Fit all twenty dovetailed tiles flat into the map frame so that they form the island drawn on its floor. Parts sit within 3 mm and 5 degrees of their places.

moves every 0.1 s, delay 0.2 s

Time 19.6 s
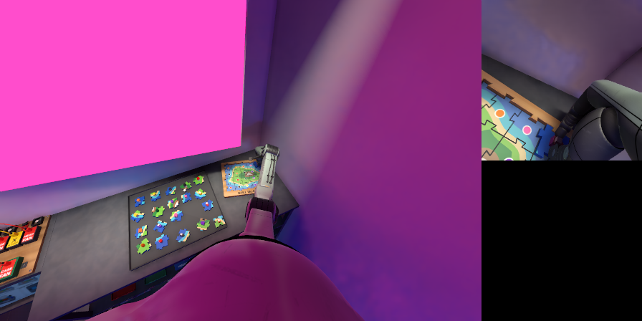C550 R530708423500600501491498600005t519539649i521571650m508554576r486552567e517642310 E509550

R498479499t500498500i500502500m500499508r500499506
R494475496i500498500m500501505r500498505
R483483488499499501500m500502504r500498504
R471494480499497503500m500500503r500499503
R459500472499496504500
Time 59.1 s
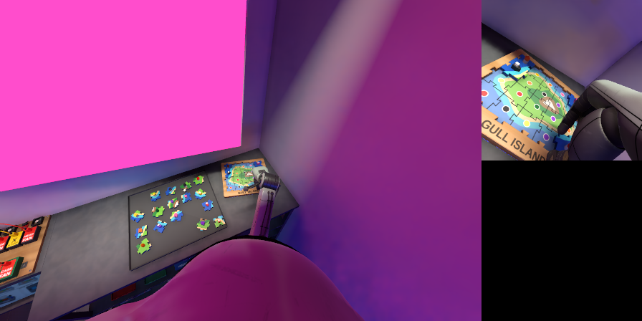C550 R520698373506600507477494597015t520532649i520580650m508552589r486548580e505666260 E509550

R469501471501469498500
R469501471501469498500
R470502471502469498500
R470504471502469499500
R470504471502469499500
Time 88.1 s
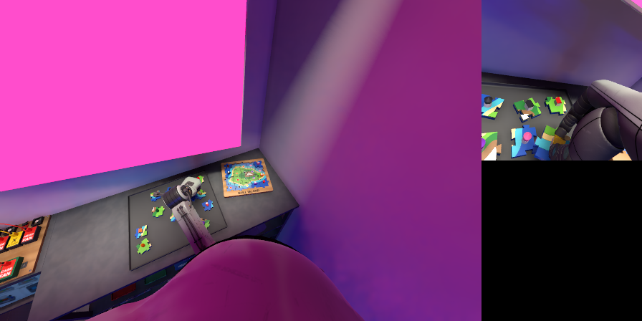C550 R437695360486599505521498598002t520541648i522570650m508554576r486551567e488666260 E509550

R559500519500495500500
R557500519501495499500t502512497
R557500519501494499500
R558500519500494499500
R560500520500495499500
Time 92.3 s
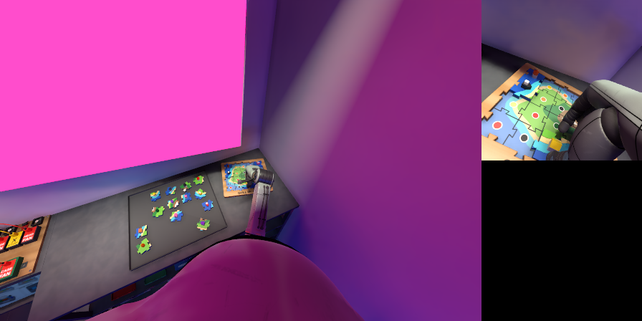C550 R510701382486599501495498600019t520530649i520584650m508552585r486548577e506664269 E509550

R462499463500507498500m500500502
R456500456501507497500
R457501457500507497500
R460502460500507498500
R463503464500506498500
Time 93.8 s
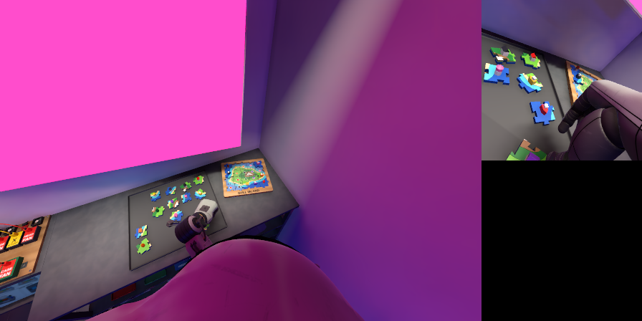C550 R456701328500600505528495596019t519530649i520583650m508552589r486548580e509667236 E509550

R497501499
R499500500
hold
hold
R500507501t500503500i500497500
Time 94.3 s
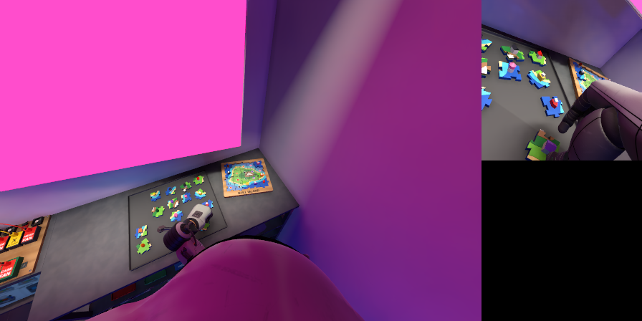C550 R452701325501600504530496595019t519530649i520583650m508552589r486548580e509667237 E509550

R499514501t500505500i500495500
R500515500t500505500
R500512500t500505500i501495500
R500507500t500504500i501495500m500500501
Rt500504500i501495500
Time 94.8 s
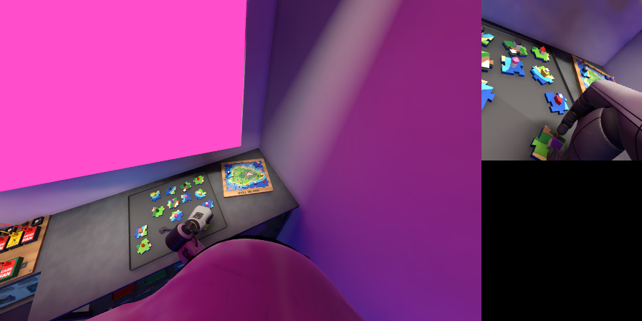C550 R452707326501600504530496595011t520535649i520578650m508552589r486548580e509667236 E509550

R500500500t500504500i500495500
Rt500504500i500495500
Rt499504500i500495500
Rt500502499i500498499
Rt500506498i501494498m500500498r500501498
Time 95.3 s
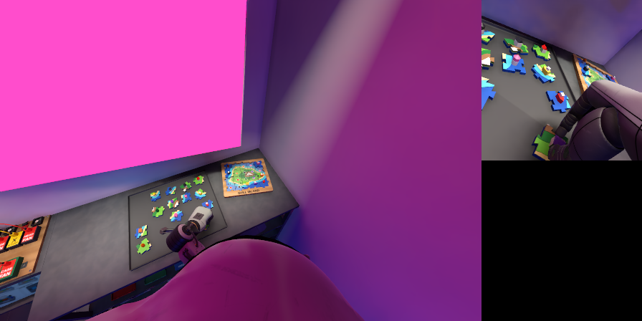C550 R452708326501600504530496595003t520540649i521572651m508552590r486548580e509667236 E509550

Rt501510497i501491497m500499496r500500496
Rt502511497i502490497
Rt502512497i502489497m500500496r500500496
R500499500m500500496r500500497
R500497500t501511497m500500496r500500497
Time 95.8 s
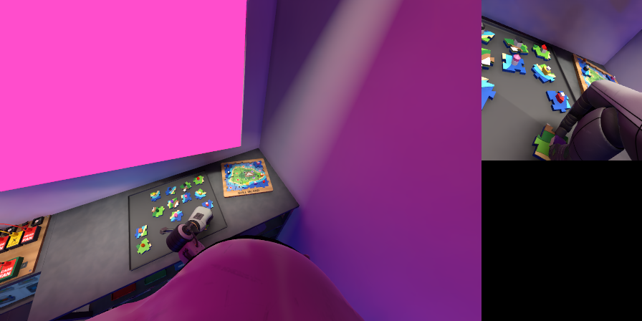C550 R452708326501600504530496595001t520541648i522571650m508552586r486548575e509667236 E509550

R500492500m500500496r500501497
R500486500
R500479500m500500496r500501497
R500475500
R500478500m500501497r500501497
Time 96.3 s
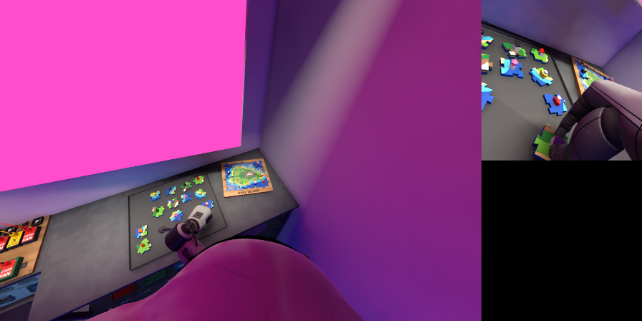C550 R452702326501600504530496595001t520541648i522571650m508552580r486549571e509667237 E509550

R500484500
R500492500
Rm500501498r500501499
hold
hold
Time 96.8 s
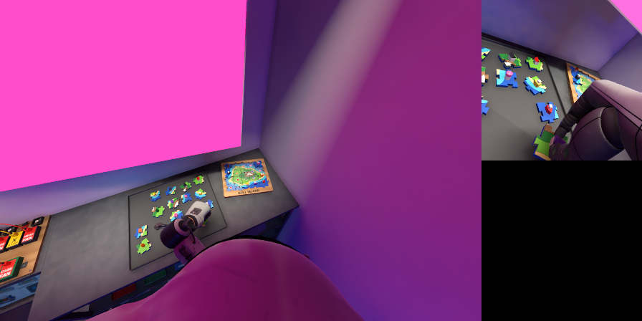C550 R452694326501600504530496595002t520541648i522571650m508554576r486551568e507667238 E509550

R502499503
R506498507500499500500
R516499517500497500500
R526500527500496500500
R532500533500496500500
R534499535500495500500
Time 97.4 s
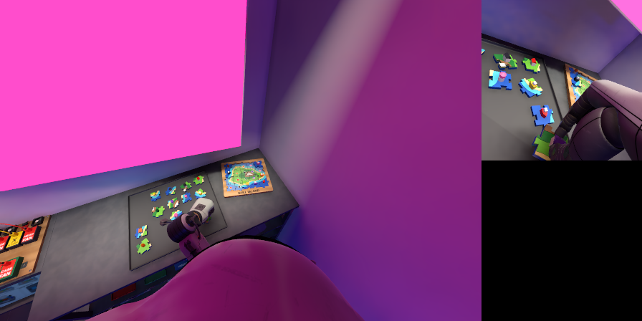C550 R457694331501600503527496596002t520541648i522571650m508554575r486551567e506667238 E509550

R534499536501495500500
R535500537501495499500
R536500538501495499500
R538500540501495500500
R541500543500494500500
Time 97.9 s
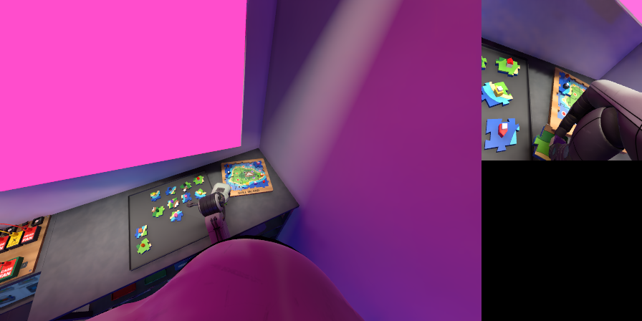C550 R478694353500600503516497599002t520541648i522571650m508554575r486551567e501668243 E509550

R543500545500494499500
R545500548501494499500
R546500549501493500500t502511497
R547499549501493500500
R544499545501494499500
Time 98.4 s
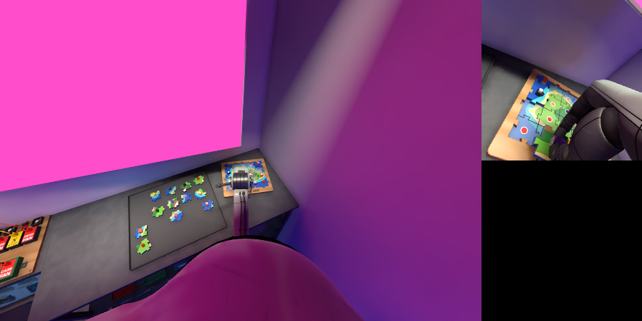C550 R500694375500600502506498600002t520541648i522571650m508554575r486551567e501667259 E509550

R538500539501495499500
R527505530501496500500
R516514517
R507519507501499499500
R502517502
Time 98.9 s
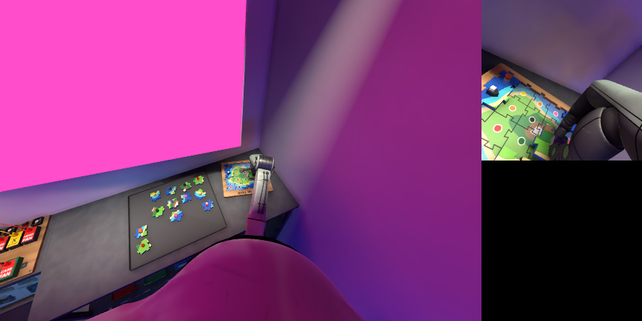C550 R521697396499600502495498600002t520541649i522571650m508554575r486551567e509660282 E509550

R499512500500500500500
R499506500
hold
hold
hold
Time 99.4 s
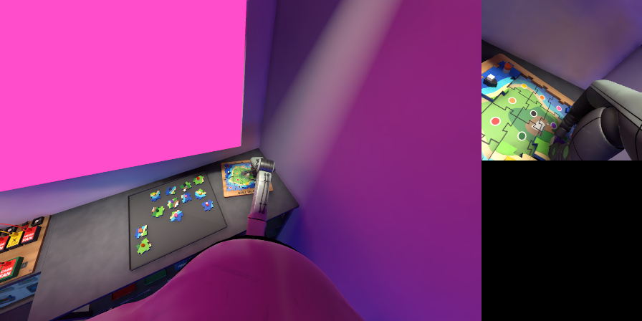C550 R521703397500600503495497600002t520541649i522571650m508554575r486551567e509660282 E509550

R500500500501499499500
R500500501501498499500
R500501500
R500503500
R500505500
R500505500
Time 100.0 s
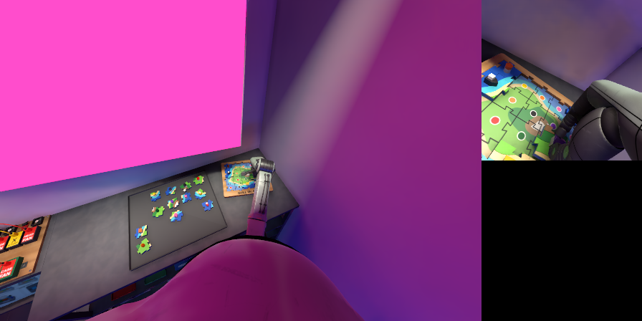C550 R521703397501600504493497600002t520541649i522571650m508554575r486551567e509660282 E509550

R500505500
R500504500
R500502500
hold
hold
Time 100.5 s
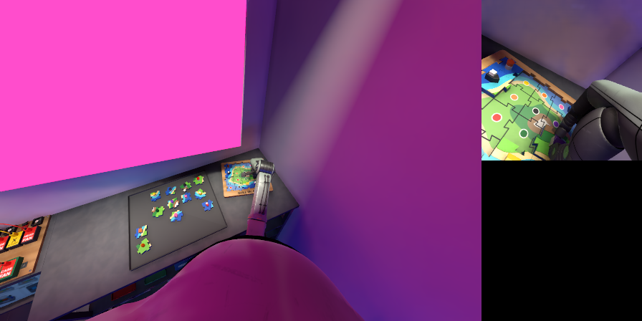C550 R521706397501600504493497600002t520541649i522571650m508554575r486551567e509660282 E509550

R500502500t501505498i500495498
R500504500t499500500i500499500
Rt500499500i500501500
R500501499
Rt500499500i500501500
R500500500i500501500
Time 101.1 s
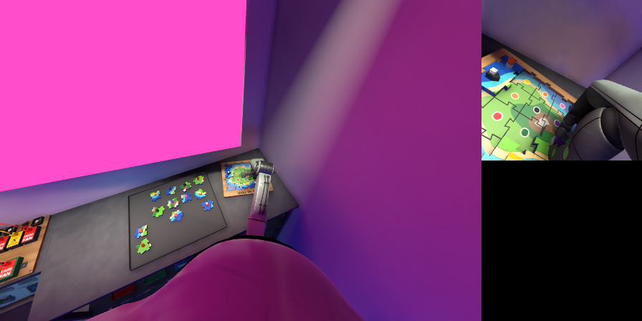C550 R521707397501600504493497600004t520539649i522572650m508554575r486551567e509660282 E509550

Rt500495500i499506500m500500501r500500501
R500498500t500492500i499509500m500500502r500498506
R500493500t500492500i499509500m500499508r500499506
R499488500m500497508r500499506
R497482499m500499509r500499506
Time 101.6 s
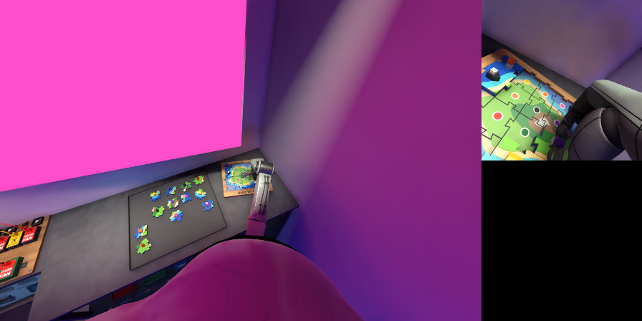C550 R521705397501600504493497600016t520532649i521581650m508553578r486550572e509660282 E509550

R493480496m500501505r500499506
R483486490m500502504r500499504
R470495482m500500503
R457500475m500500502
R449501470
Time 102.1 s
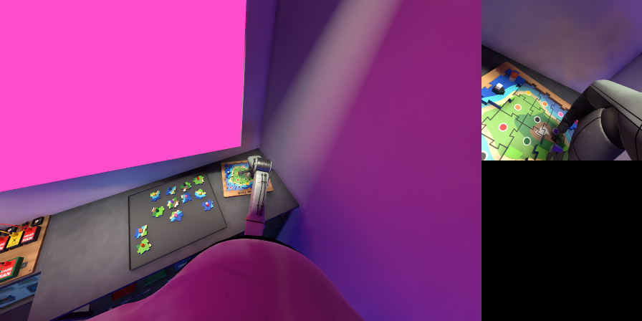C550 R513698392501600504493496600019t519530649i520583650m508553588r486548579e506662278 E509550

R445501467
R444500467499500501500
R444501467
R444502468
R444502468500500501500
